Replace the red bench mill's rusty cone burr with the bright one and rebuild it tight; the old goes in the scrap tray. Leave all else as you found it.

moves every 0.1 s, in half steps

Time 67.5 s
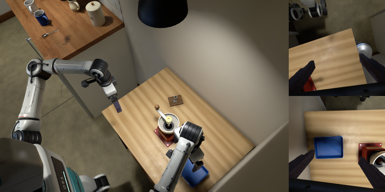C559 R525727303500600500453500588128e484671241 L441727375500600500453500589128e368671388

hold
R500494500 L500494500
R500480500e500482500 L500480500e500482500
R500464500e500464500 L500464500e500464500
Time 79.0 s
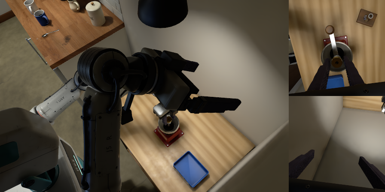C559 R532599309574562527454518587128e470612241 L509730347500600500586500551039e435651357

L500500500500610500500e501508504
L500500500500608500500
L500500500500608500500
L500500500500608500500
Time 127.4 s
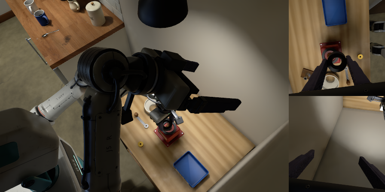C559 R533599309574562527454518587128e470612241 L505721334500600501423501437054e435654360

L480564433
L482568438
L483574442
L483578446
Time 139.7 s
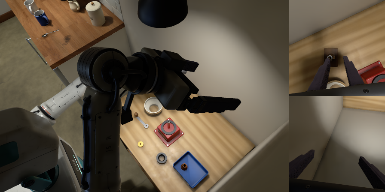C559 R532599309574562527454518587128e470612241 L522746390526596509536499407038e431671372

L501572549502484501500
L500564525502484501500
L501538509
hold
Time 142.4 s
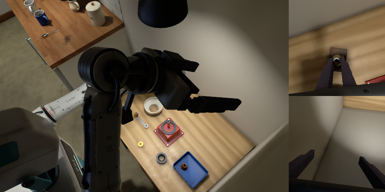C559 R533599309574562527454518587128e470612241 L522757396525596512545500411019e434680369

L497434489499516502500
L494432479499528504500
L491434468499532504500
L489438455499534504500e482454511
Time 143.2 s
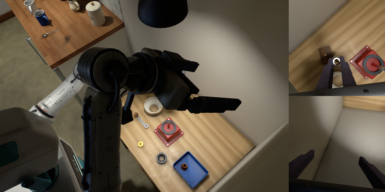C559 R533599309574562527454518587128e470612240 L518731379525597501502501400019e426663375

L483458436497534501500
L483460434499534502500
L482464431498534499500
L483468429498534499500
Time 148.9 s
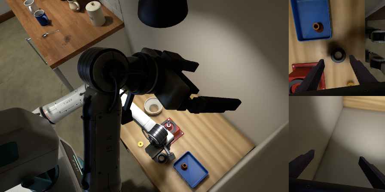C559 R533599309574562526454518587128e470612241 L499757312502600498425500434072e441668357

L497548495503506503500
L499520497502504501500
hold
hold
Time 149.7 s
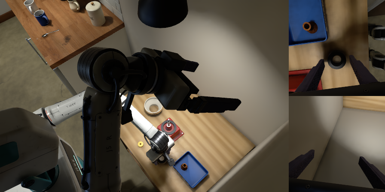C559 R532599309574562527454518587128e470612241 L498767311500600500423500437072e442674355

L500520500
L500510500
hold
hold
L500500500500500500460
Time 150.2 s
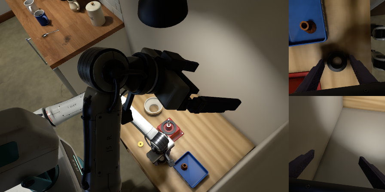C559 R533599309574562527454518587128e470612241 L498770311500600500423500437072e443676355

L500500500500500500460
L500500500500500500460
L500500500500500500460
L500500500500500500460
L500500500500500500490
L500500500500500500490
L500500500500500500490
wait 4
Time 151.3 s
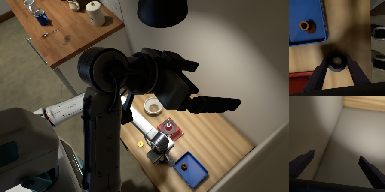C559 R533599309574562527454518587128e470612241 L498770311500600500423500437054e443676355

L500480500
L500458500e497470501
L502438501
L501424503
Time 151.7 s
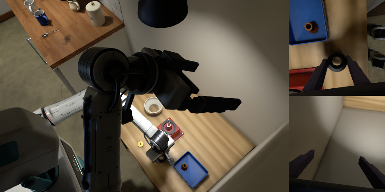C559 R533599309574562527454518587128e470612241 L498762311500600500423500437054e442670355

L501410509
L504402514
L508402521
L509404530
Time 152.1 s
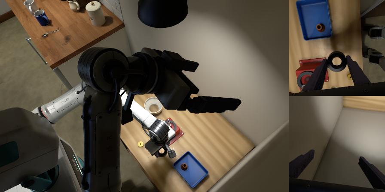C559 R533599309574562527454518587128e470612241 L499741314500600500423500437054e439660357

L512410542
L517418552
L520432567
L524448577
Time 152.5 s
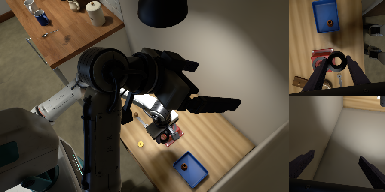C559 R533599309574562527454518587128e470612241 L503723326500600500423500437054e435654360

L527470586
L526492588
L521516572
L516528549
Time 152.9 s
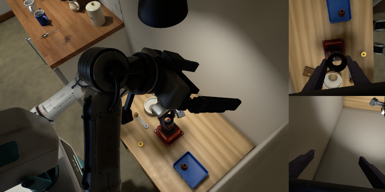C559 R533599309574562527454518587128e470612241 L508721344500600499423500437054e435656361

L507522523
hold
hold
hold
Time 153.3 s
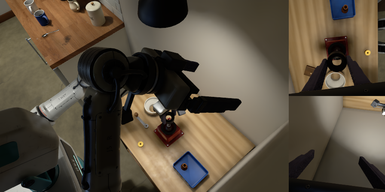C559 R533599309574562527454518587128e470612241 L509724347500600500423500437054e435658362

L500520500
L500542500
L500558500
L500562500
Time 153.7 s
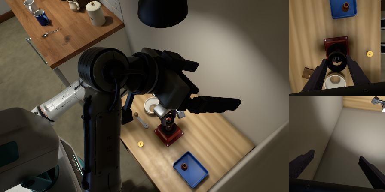C559 R533599309574562527454518587128e470612241 L509732347500600500423500437054e436662363

L500564500e503522503
L500564500
L501556498
L500546500
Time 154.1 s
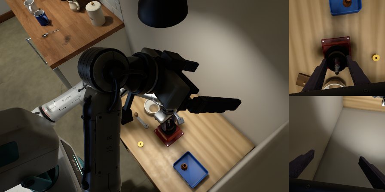C559 R533599309574562527454518587128e470612241 L509746347500600500423500437054e437668364

L500532500
L500522500
L500510500
hold
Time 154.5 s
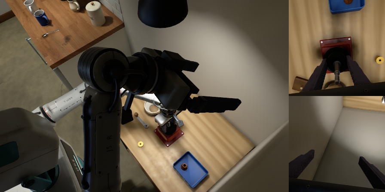C559 R533599309574562527454518587128e470612241 L509752347500600500423500437054e437671364

hold
L500502500500500500518
hold
hold
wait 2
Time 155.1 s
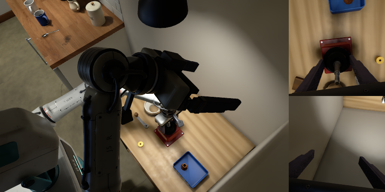C559 R533599309574562527454518587128e470612241 L509752347500600500423500437072e437671364

hold
L500494500
L500486500
L500476500
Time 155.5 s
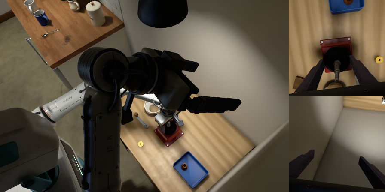C559 R533599309574562527454518587128e470612241 L509750347500600500423500437072e437670364

L500468500
L494466511500500500540
L483472532500500500540
L470486555500500500540
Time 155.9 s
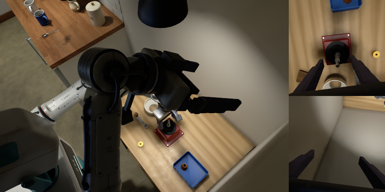C559 R533599309574562527454518587128e470612241 L507743351500600500423500437086e435667366

L460502571500500500540
L458516579499500502527
L458522579
L459526577
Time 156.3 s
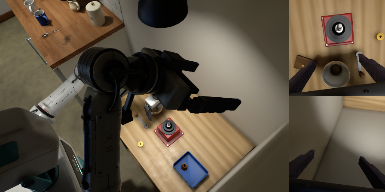C559 R533599309574562527454518587128e470612241 L498747369500600500423500437124e425667377

L459528577
L464532568
L470532554
L481524534
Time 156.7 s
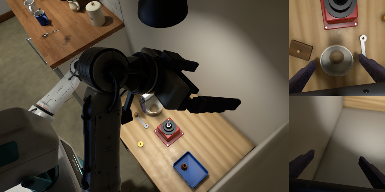C559 R533599309574562527454518587128e470612241 L490754382500600500423500437124e417671384

L493510515
hold
L500500500
hold
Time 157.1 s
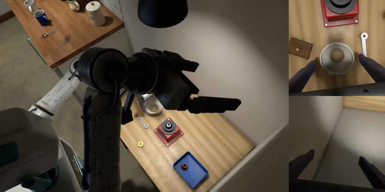C559 R533599309574562527454518587128e470612241 L490754383500600500422500437124e417671385

L500510500
L500528500
L498536499
L500530500e501506498
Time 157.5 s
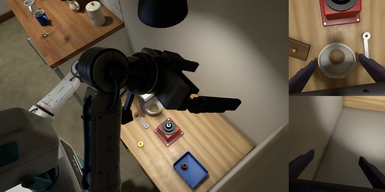C559 R533599309574562527454518587128e470612241 L490760383500600500423500437124e417674385

L500518500
hold
hold
L500500500500500500475
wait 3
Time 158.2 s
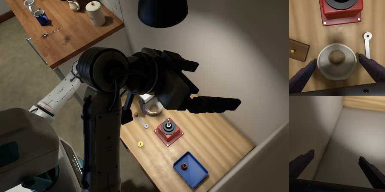C559 R533599309574562527454518587128e470612241 L490761383500600500423500437124e417674384

hold
hold
hold
hold
L500480500500500500494
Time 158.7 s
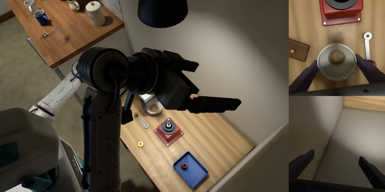C559 R533599309574562527454518587128e470612241 L490761383500600500423500437103e418674384

L500458500
L503436499
L501418496
L502402494
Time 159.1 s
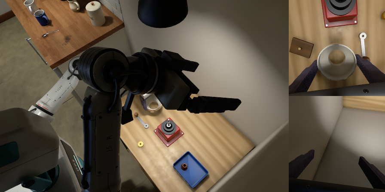C559 R533599309574562527454518587128e470612241 L490748383500600500423500437103e416668385

L506396489
L510394482
L515396473
L521402461
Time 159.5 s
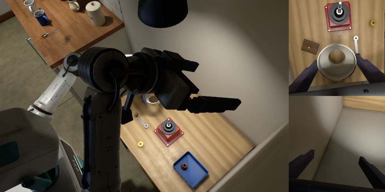C559 R533599309574562527454518587128e470612241 L492725379500600500423500437103e417658381

L530412446
L537434430e539464450
L546460416
L549490411
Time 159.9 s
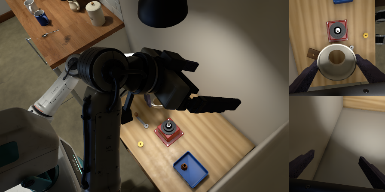C559 R532599309574562526454518587128e470612241 L500710364499600500423500437103e426651370

L548514410
L540528427
L530528445
L515516471
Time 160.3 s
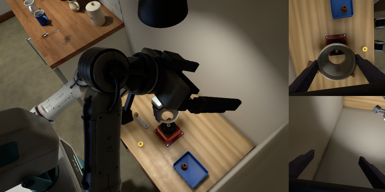C559 R533599309574562527454518587128e470612241 L509715348499600500423500437103e435654360

L505506491
hold
hold
L500520500
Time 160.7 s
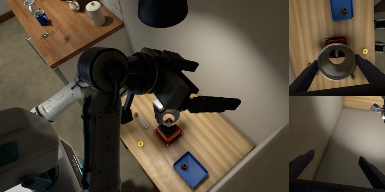C559 R533599309574562527454518587128e470612241 L509716346500600500423500437103e436654359

L500542500
L499554502
L499558502
L500560500
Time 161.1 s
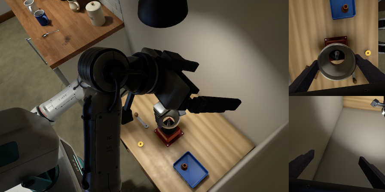C559 R533599309574562527454518587128e470612241 L509727347500600500423500437103e436659362

L500560500
L500552500
L500542500
L500530500
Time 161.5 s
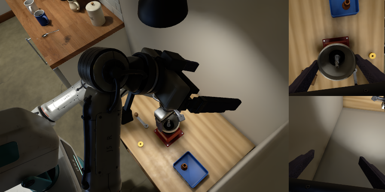C559 R533599309574562527454518587128e470612241 L509739347500600500423500437103e436665363

L500520500
L500510500
hold
hold
L498502499500500500521
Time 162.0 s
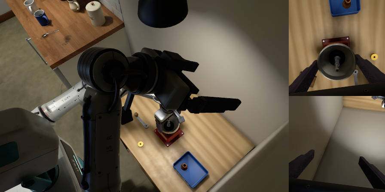C559 R533599309574562527454518587128e470612241 L509741347500600500423500437103e437666363

hold
hold
L500502500
hold
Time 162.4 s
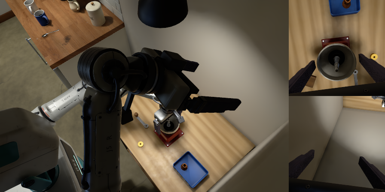C559 R533599309574562527454518587128e470612241 L509742347500600500423500437124e436666363

hold
L500486500
L500460500
L497434501500500500460
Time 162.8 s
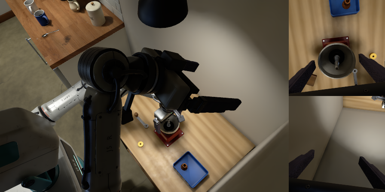C559 R533599309574562527454518587128e470612241 L509738347500600500423500437124e436664363

L491416503500500500460e488452498
L482408505500500500460
L472408508
L453432515500500500460
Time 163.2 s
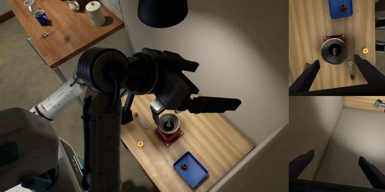C559 R533599309574562527454518587128e470612241 L505718348500600500423500437088e432654364

L433466520500500500460
L425508524499500502460
L432548522499500502460
L442576517499500502481
